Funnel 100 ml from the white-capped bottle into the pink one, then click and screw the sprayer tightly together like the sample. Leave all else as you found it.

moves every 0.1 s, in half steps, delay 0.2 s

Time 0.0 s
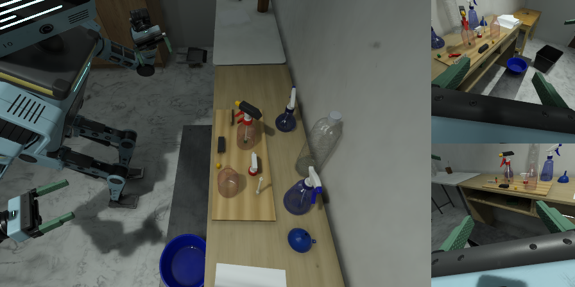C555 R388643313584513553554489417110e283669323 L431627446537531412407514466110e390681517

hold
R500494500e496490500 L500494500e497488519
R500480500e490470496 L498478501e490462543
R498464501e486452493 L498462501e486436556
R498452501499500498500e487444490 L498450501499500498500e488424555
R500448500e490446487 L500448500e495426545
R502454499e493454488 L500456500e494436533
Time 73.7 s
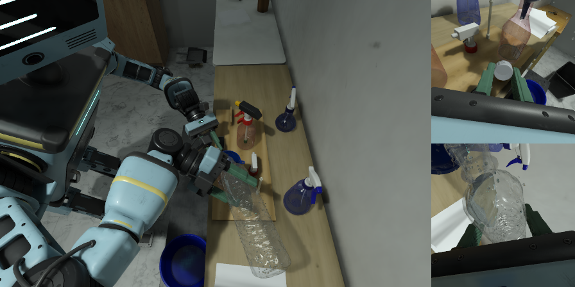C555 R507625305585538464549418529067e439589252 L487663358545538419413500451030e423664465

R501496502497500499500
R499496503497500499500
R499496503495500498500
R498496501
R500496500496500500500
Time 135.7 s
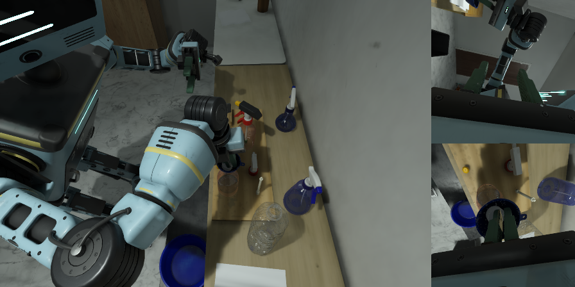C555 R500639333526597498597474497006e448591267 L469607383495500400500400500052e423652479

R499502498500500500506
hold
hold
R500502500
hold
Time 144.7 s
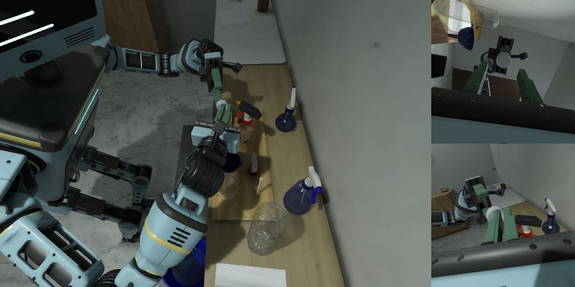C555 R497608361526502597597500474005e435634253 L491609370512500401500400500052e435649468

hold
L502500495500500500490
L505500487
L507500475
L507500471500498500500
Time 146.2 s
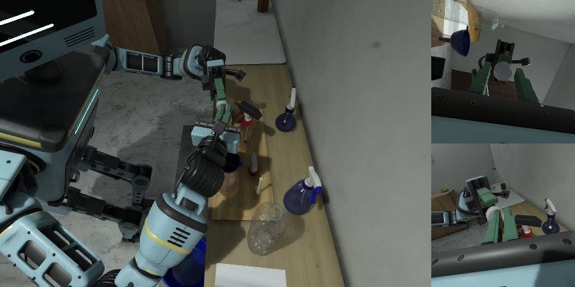C555 R497608361526502597597500474005e435634253 L493608360513500401500400500042e439649461

L500500500500500500467
hold
hold
hold
hold
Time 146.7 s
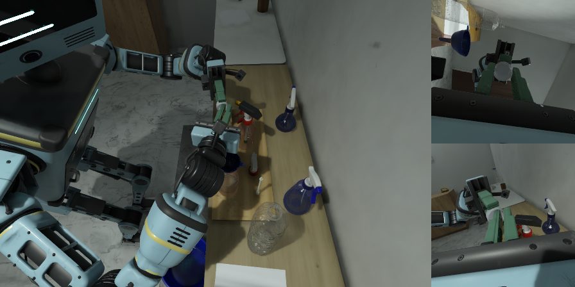C555 R497608361526502597597500474005e435634253 L493609360513501401500400499030e440648461

R500500500500500500510
R500500500500500500507
hold
hold
hold
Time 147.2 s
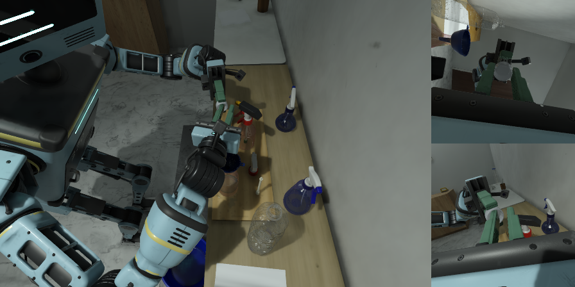C555 R497608361526503597597500474012e436634253 L493609360513501401500400499030e440648461

hold
hold
hold
hold
hold
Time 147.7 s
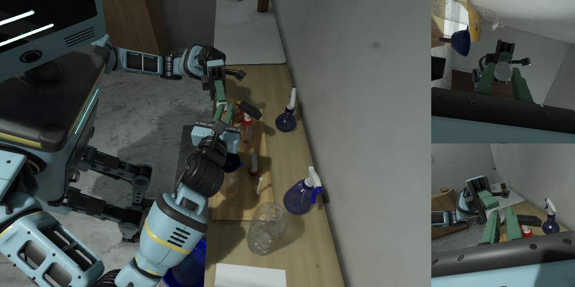C555 R497608361526502597597500474012e435634253 L493609360513501401500400499030e440648461

hold
hold
hold
hold
hold
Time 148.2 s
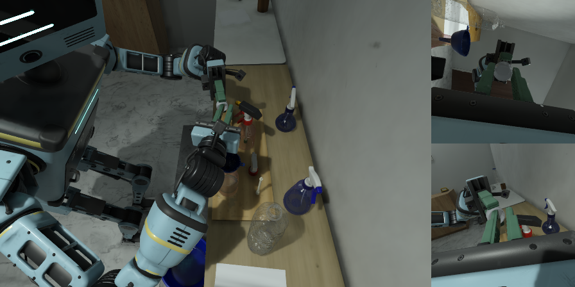C555 R497608361526502597597500474012e435634253 L493609360513501401500400499030e440648461

hold
hold
hold
hold
hold
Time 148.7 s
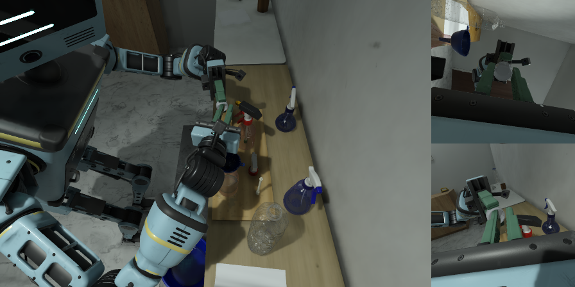C555 R497608361526502597597500474012e435634253 L493609360513501401500400499030e440648461

hold
hold
hold
hold
hold
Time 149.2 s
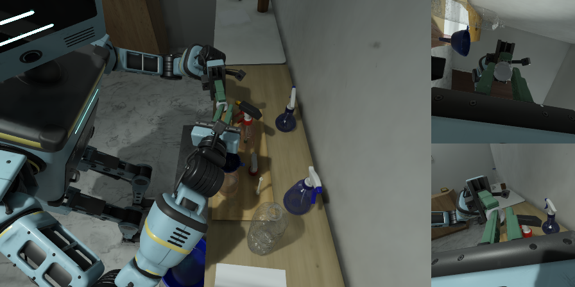C555 R497608361526502597597500474012e435634253 L493609360513501401500400499030e440648461

hold
hold
hold
hold
hold
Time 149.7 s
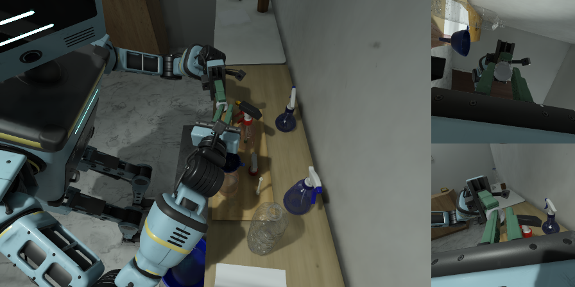C555 R497608361526502597597500474012e435634253 L493609360513501401500400499030e440648461

hold
hold
hold
hold
hold
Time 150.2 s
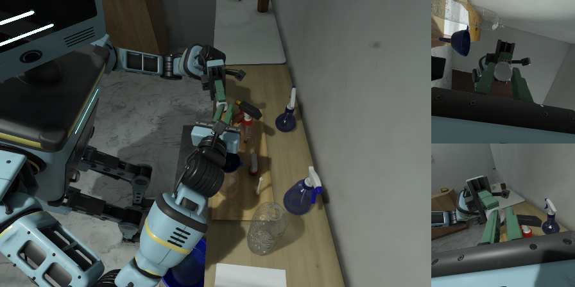C555 R497608361526502597597500474012e435634253 L493609360513501401500400499030e440648461

hold
hold
hold
hold
hold
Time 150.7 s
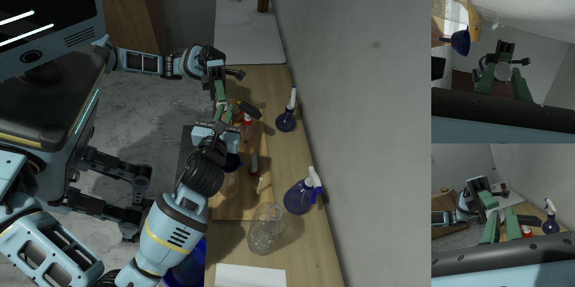C555 R497608361526502597597500474012e435634253 L493609360513501401500400499030e440648461

hold
hold
hold
hold
hold
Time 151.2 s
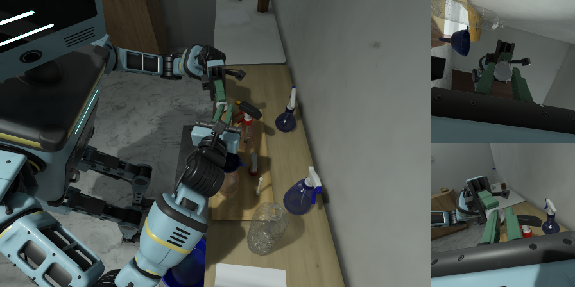C555 R497608361526502597597500474012e435634253 L493609360513501401500400499030e440648461

R498500490
R495500476
R491500452498504501500
R489500431496508502500e460484445
R493502410493518505500 L502498499502498504500
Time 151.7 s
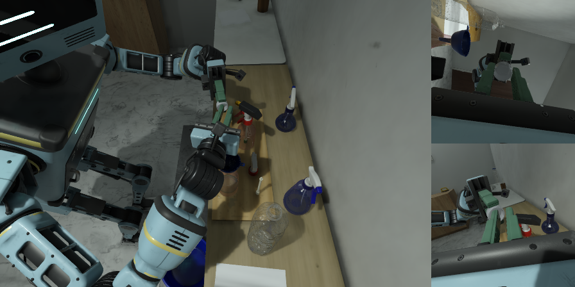C555 R496608359526503597597500474012e434634251 L493609360513501401500400499030e440648461

R498504395490528508500 L503494497505498511500
R496506387489532509500 L504484494509496522500
R498506386487532510540 L507478491515492535500
R499506383487532510540 L511470489520488548500
R498508384487532510540 L512464486524484557500
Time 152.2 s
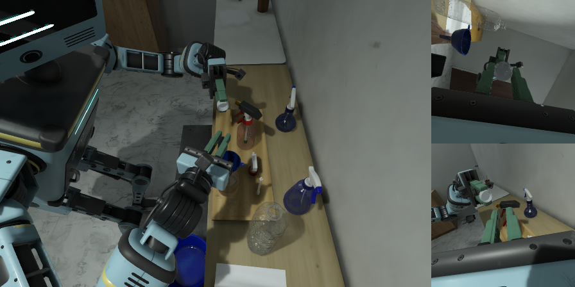C555 R495609334544511589590503456012e418625233 L494607359514505401509400496030e442645462

R497506382487534510540 L512462486523482562500
R496506380487534510540 L512460486523478562500
R497506382487532510540 L512460486523474562500
R498508386487532510527 L512460486524472559500
R497506393486530508500 L512460488524468557500
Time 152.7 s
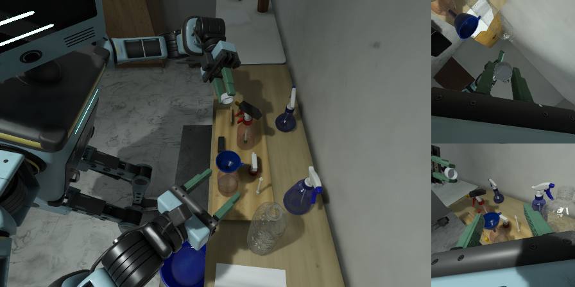C555 R493611302567525570571503430077e395612220 L497598356519535408557420481030e452621461

R496504411490526506500 L511460489522466554500
R498502438493518505500 L509464490522468547500
R499502461495510504500 L507470491519472540500
R501502480 L504480494513480527500
R500500496500502500500 L503488497507488517500
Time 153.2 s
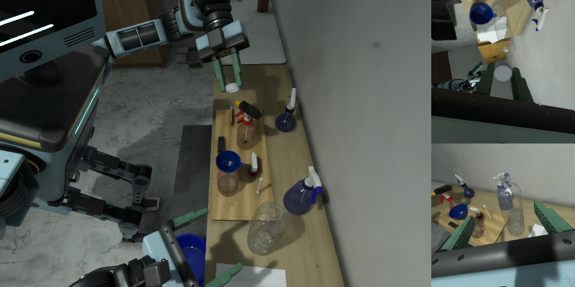C555 R492612277580536549552500415104e380605217 L500588353518563425592462490030e457597449

R501500502 L502494499503494507500
hold
L500500500500500500500
hold
hold
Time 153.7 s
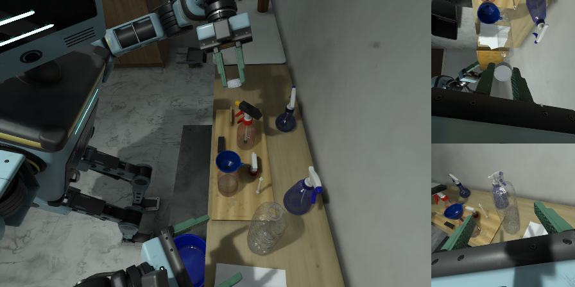C555 R492613275580537546550500414104e379605217 L501584352516571432597477499030e458590443

hold
hold
hold
hold
hold
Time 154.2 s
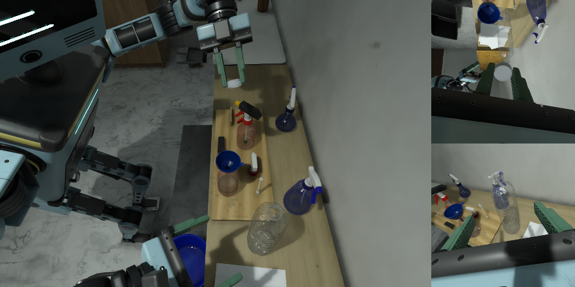C555 R492613275580537546550500414104e379605217 L501584352516571431597477498030e458590443

hold
R506506504500500500496
R515514509
R528528516
R540540524
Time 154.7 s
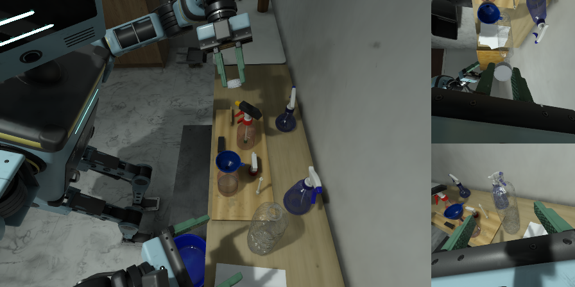C555 R493613275580537546550500414100e380605217 L500584352516571431597477498030e458590443

R552550532e562528513
R560556536e568530517
R560550536
R558544535501500502500
R554534532
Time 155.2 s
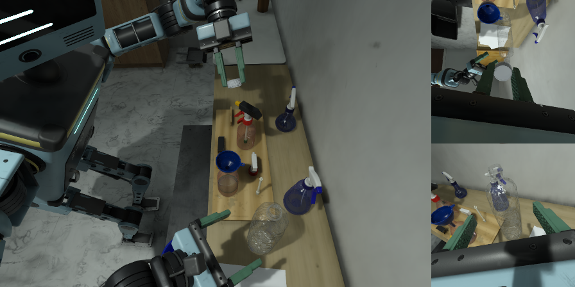C555 R505624282580537547550500414100e393612219 L501584352516571431597477498030e458589443

R549528530
R540520524
R531514517
R522510511
R512506508
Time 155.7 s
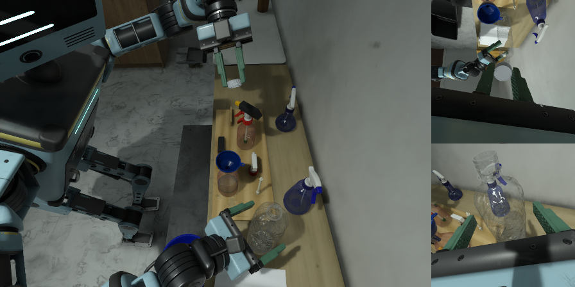C555 R518633290580538547551500414100e408620226 L501584352516571431597477498030e458590443

hold
hold
hold
R502500499500500500496
hold
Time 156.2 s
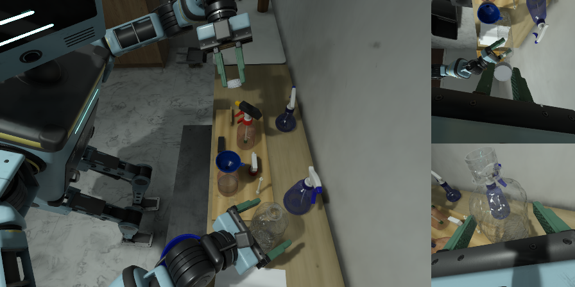C555 R521634292580538547551500414100e411621228 L501584352516571431597477498030e458590443

R500500500500500500496
R500500500500500500496
hold
R500500500500500500496
hold
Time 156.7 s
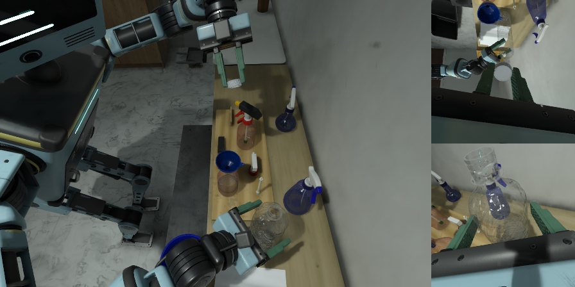C555 R522634292580538547551500414092e411621228 L501584352516571431597477498030e458590443

R500500500500500500496
hold
R500500500500500500496
hold
R500500500500500500496
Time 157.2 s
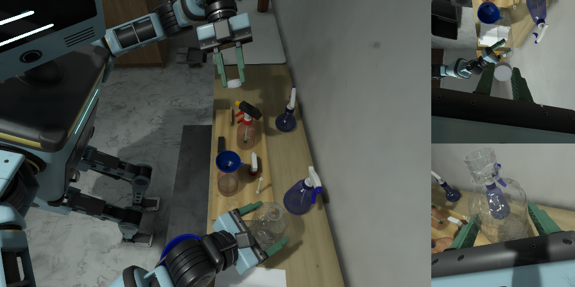C555 R522634292580538547550500414084e411621228 L501584352516571431597477498030e458590443

hold
R500500500500500500496
hold
R500500500500500500496
hold
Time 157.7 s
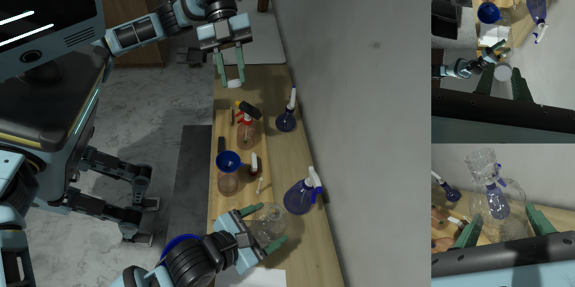C555 R522634292580538547551500414075e411621228 L501584352516571431597477498030e458590443

R500500500500500500496
R500500500500500500505
hold
R500500500500500500505
hold
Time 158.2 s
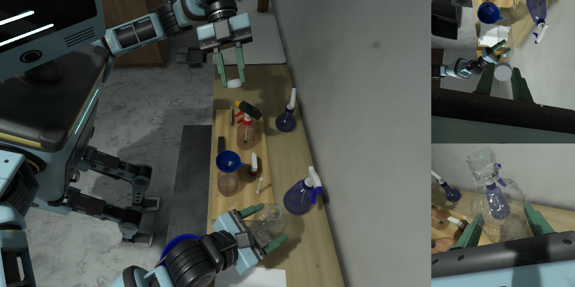C555 R522634292580538547551500414071e411621228 L501584352516571431597477498030e458590443

R500500500500500500505
hold
hold
R500500500500500500505
hold
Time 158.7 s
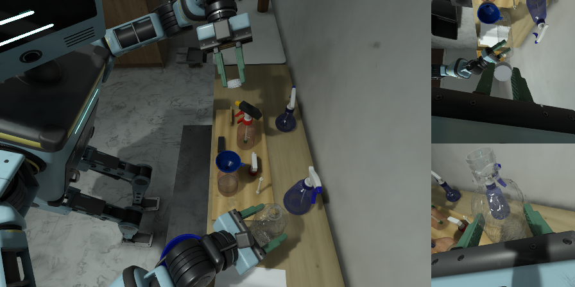C555 R522634292580538547550500414069e411621228 L501584352516571431597477498030e458590443

hold
R500492500
R500482500
R499466503497500499500
R497460508495500498500
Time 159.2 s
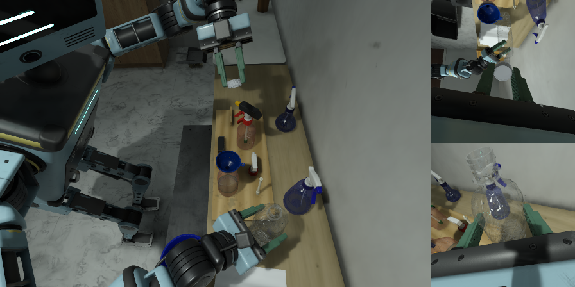C555 R522634292580538547550500414068e411621228 L501584352516571431597477498030e458590443

R492460523485500495500
R488468540475502493500
R483474553466502490500e534486519 L501502497
R481480560459502491500e540486523 L501504493
R480482562457502490500e547488530 L500506485
